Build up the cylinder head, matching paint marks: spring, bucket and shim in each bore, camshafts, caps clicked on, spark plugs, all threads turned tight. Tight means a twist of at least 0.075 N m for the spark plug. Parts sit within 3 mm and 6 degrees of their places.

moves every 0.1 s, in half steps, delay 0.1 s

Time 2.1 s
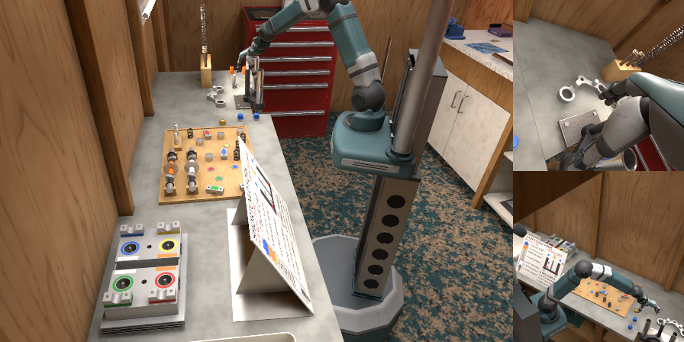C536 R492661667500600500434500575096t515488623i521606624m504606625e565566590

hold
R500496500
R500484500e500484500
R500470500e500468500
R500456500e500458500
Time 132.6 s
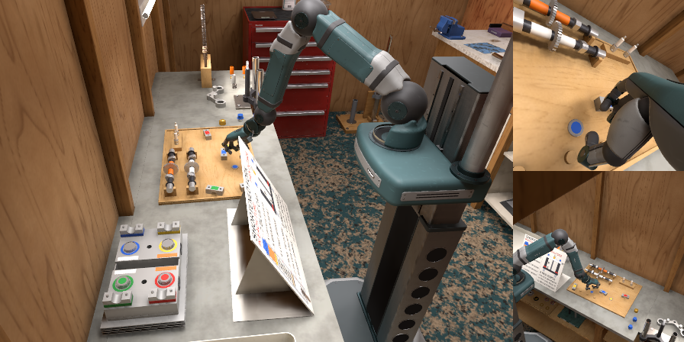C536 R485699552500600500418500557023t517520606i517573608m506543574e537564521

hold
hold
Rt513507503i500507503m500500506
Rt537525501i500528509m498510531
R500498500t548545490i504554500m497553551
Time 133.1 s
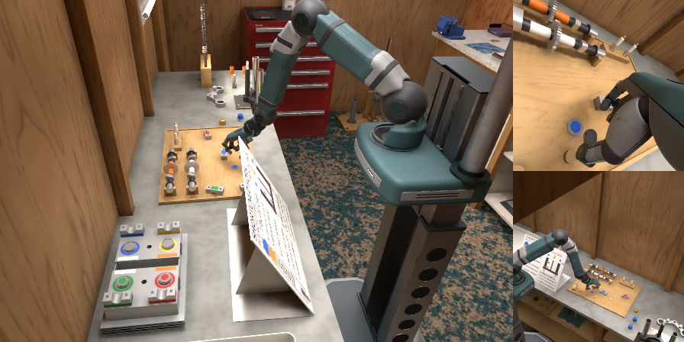C536 R485699552500600500418500557020t542534610i516592616m505546595e537564521

Rt537559475i506555489m498597529
Rt508560466i508535486m500597494
Rt489543474i507514490
Rt489519487i504506494m501513491
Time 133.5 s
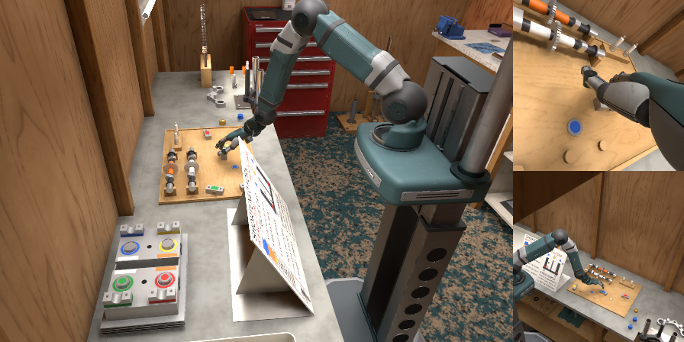C536 R485699552500600500418500557030t567597577i524638603m504647608e537564521

Rt494502501i499493506m500493506
Rt496485511i491464524m499452521
Rt488471514i491429527m500411499
Rt476459508i495421514m502412466
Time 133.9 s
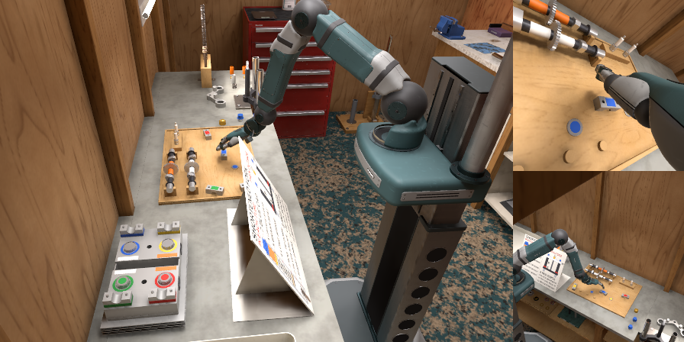C536 R485699552500600500418500557000t555588586i517605624m503597626e537564521

Rt468459496i499447502m503447449
Rt476471493
Rt487485494m501497487
Rt495494498m500499497
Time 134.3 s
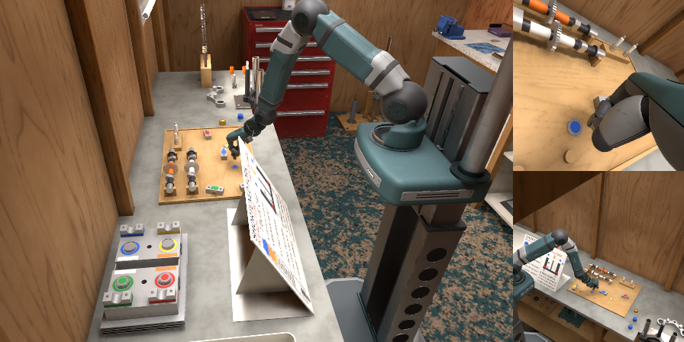C536 R485699552500600500418500557000t524548582i516554626m506544575e537564521

R500500502t499498499i500498499m500499499
R505496508500502500500t497497499i501495499
R511490517500504500500
R515488519500504500500i501496499
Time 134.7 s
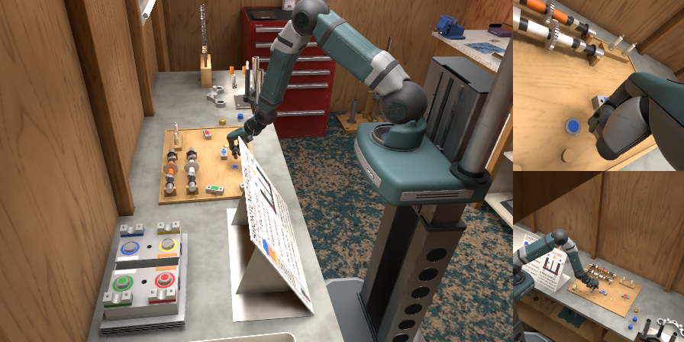C536 R486698554500600500419500558000t521545581i517549625m506543575e538563521

R513488517500504500500i500499500
R507494510
R504498504
hold
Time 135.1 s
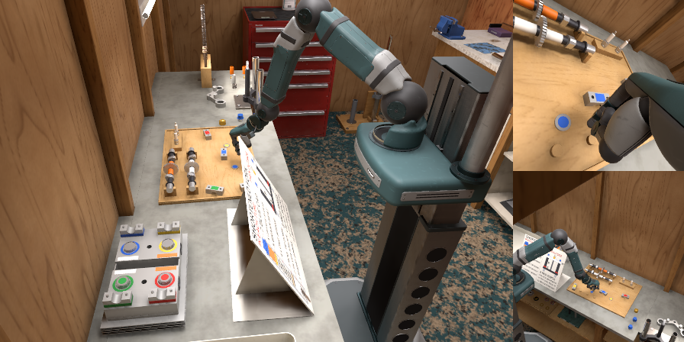C536 R488696556500600500420500560000t521544581i517548625m506543574e540562522

hold
R507510482500498500500
R512520467500496500500
R510530471
R505534484500498500500
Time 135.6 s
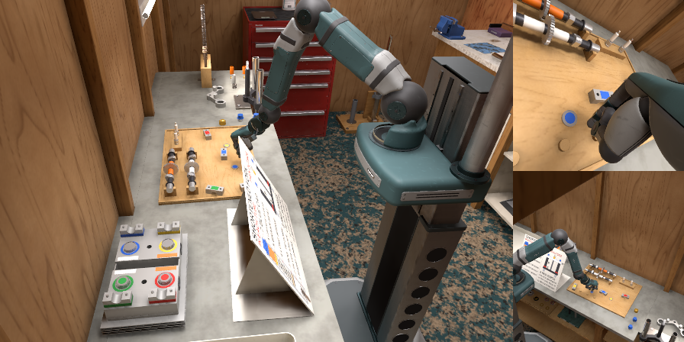C536 R489699552500600500419500558000t521544581i517548625m506543574e538564521

R502536494
R500530498
R492518500
R486506499500498500500
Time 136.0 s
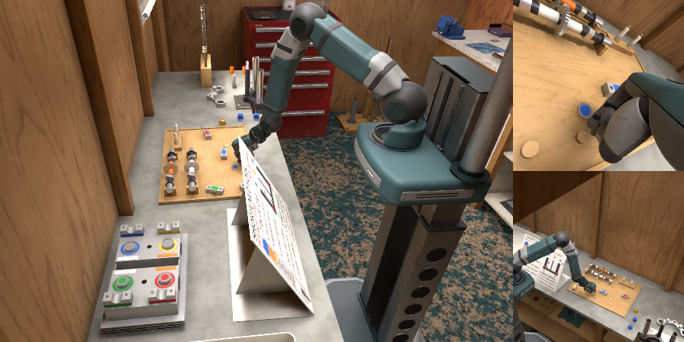C536 R490706551500600500418500558000t521544581i517548625m506543574e535569523

R484500499
R484498499500498500500
R492490498
R502478500
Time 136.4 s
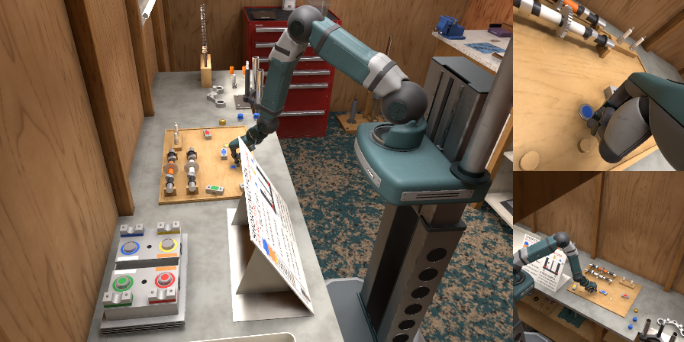C536 R486706550500600500418500557000t521544581i517548625m506543574e535569522

R500464502
R490460505
R480466507
R475476509500498500500
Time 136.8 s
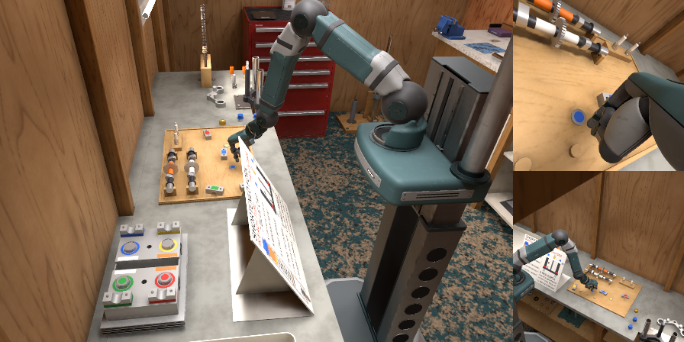C536 R485699551500600500418500557000t521544581i517548625m506543574e537564520

R484488505
R494496502
hold
hold
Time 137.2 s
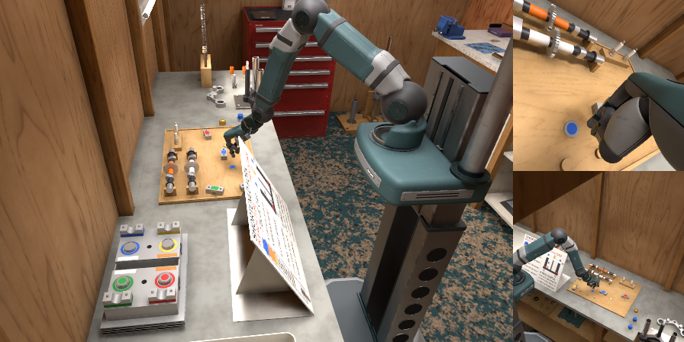C536 R482696552500600500417500556000t521544581i517548625m506543574e537563520

hold
Rt500500507i499509502
Rt498492529i497527505
Rt496468542i498546502
Rt495449533i499546498
Rt497455515i501532496
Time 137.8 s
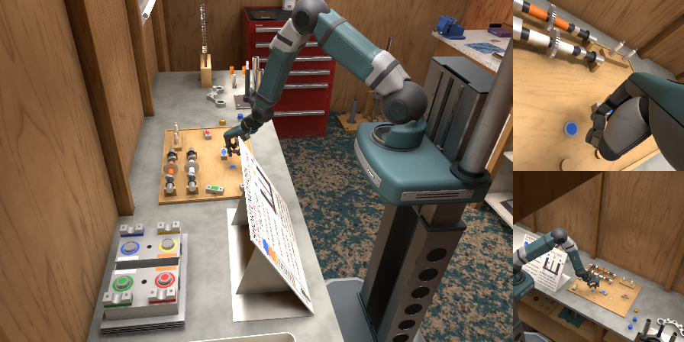C536 R482696552500600500417500556020t518527617i515581629m506543575e537563520

Rt498472501i500517496
Rt500488498
hold
hold
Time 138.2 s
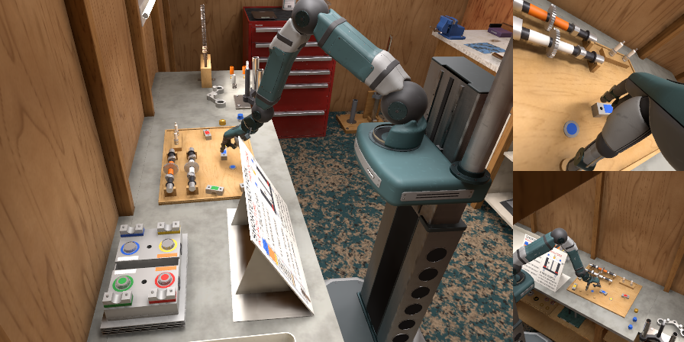C536 R482696552500600500417500556070t515489623i515604624m506543574e537563520

R500510500t500504501i500494501
R500518500t500511501i500487501
R500514500t499514501i500488501
Rt500512498i500493498
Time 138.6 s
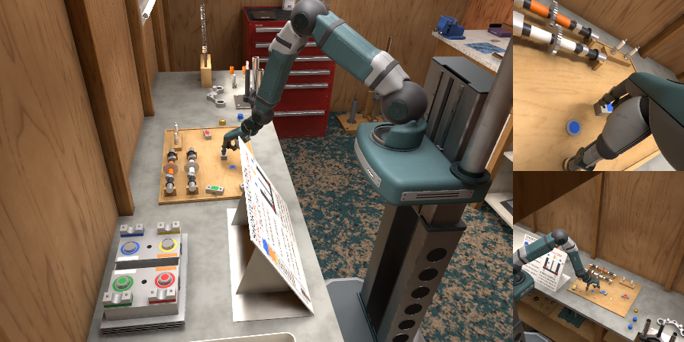C536 R482699552500600500417500556054t515498625i515591626m506543574e536565520

Rt500510493i500492489
Rt500511485i500489483
Rt500510484i501490484
Rt501511489i501492492
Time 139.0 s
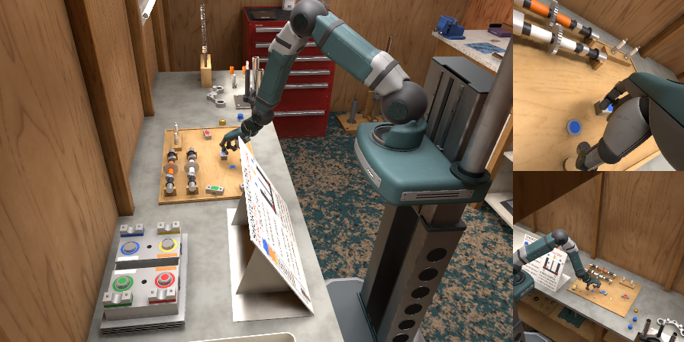C536 R482699552500600500417500556032t516513612i516578610m506543574e536565520

Rt499502498i500499499m500500499
Rt500504498i500497498m500500497
Rt500501499i500499499m500501500
Rt501503498i501496499m500501500
Ri500499500m500500502
Ri500499500m500499500
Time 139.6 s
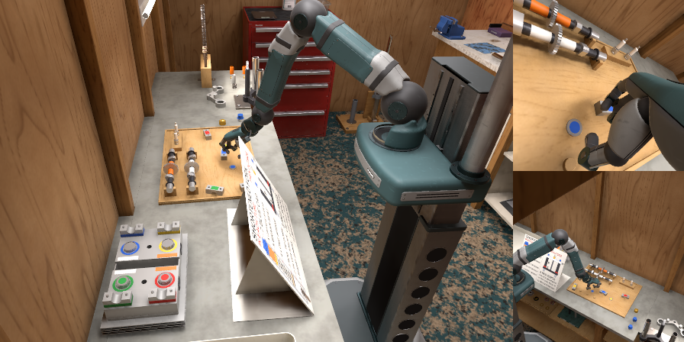C536 R482699552500600500417500556023t516520606i517573607m506544574e536565520

Ri500501500m500500501
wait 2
R498518494
R495536488500498500500
R495544488500496500500
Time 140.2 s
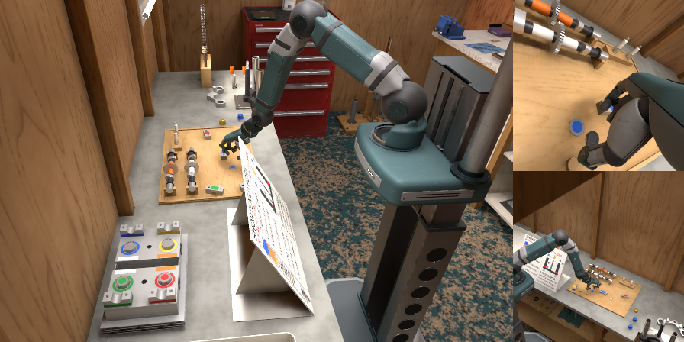C536 R482703551500600500417500555023t517520606i517574607m506544575e535568520

R496542492
R498536494
R498530496
R500518498
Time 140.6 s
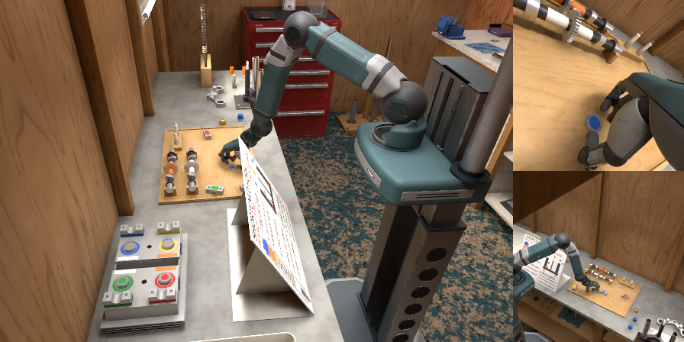C536 R481711550500600500416500554023t516520606i517573607m506544575e532575521

hold
Rt500505500i500496501
hold
hold
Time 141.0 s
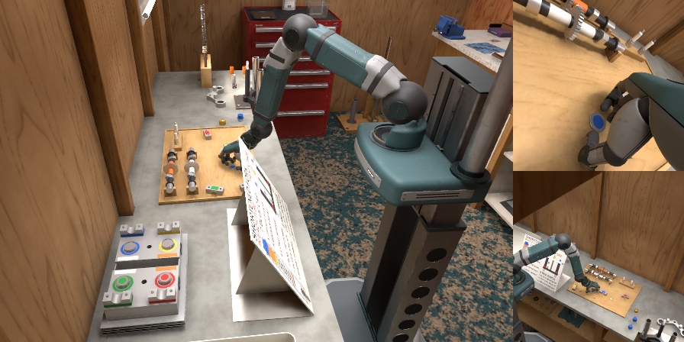C536 R481711550500600500416500554019t516523606i517571607m506544575e532575522

Ri501496501
Ri501496501
Rt501501501i501496501
Rt501503501i500496501
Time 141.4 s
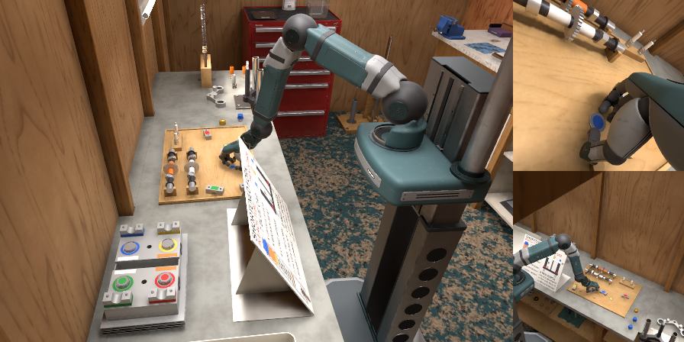C536 R481711550499600500416499554014t517526606i518567607m506544575e532575522

Rt501503500i500496500
Rt501504500i500495500
Rt500500499i500499499m500500499
Rt500503499i500497499m500500498
Rt501505498i501495498m500500497
R502504500m500500497
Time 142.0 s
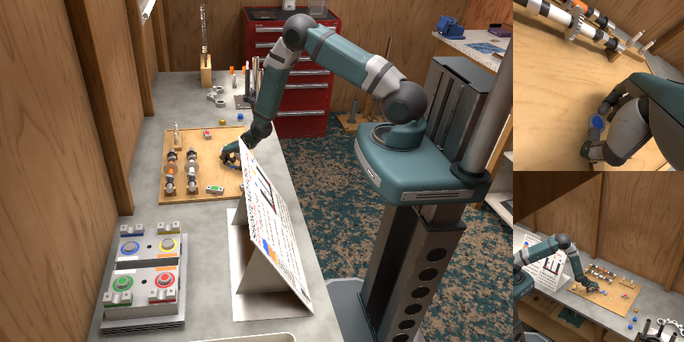C536 R481711550500600500416500554013t517527606i518565607m506544573e532575522

Ri501494498m500500497
Rm500500497
hold
Rm500500497
hold
Rm500500497
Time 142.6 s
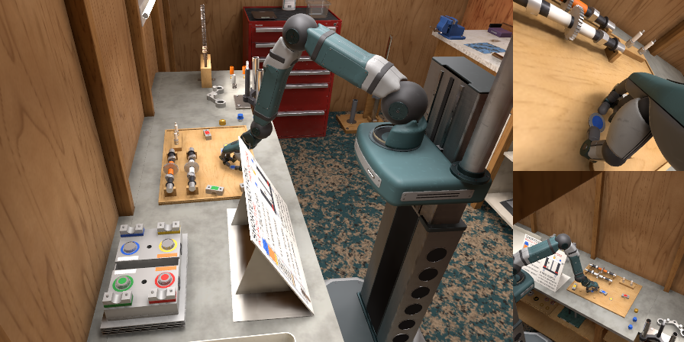C536 R481711550500600500416500554013t517527607i518565607m506544567e532575522

R500502500
R500490500t500504498m500500497
R500472500
R494454496500498500500
R483442487500496500500m500501498
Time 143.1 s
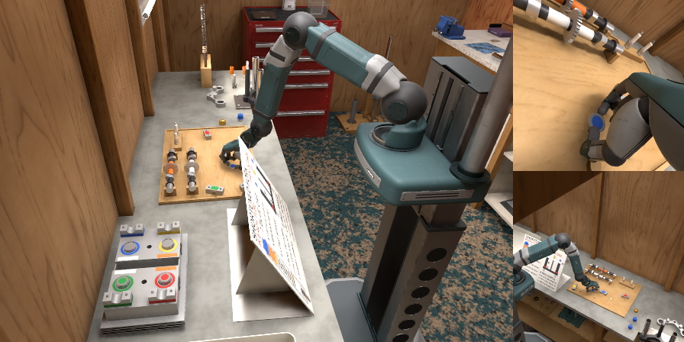C536 R481707550500600500416500554012t518527607i518565608m506544564e533570520

R456432471500490500500
R433426452500484500500
R420426435500480500500
R417426423500480500500
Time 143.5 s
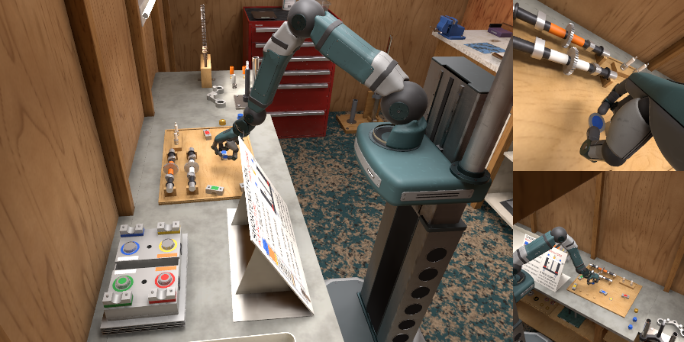C536 R471692542500600500412500547013t518527607i518565608m506545562e534561511

R421432411500478500500
R424438401500478500500
R429444391500478500500
R435452386498476500500
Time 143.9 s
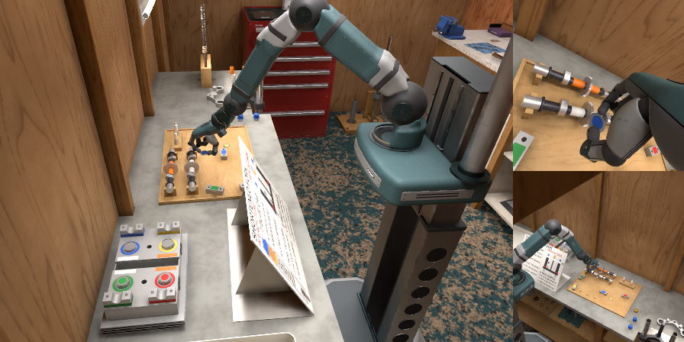C536 R454678523500600500405500532013t518527607i518565608m506545562e533555499

R439460380500476500500
R446468374500476500500
R450478369498476500500
R456488367498476500500
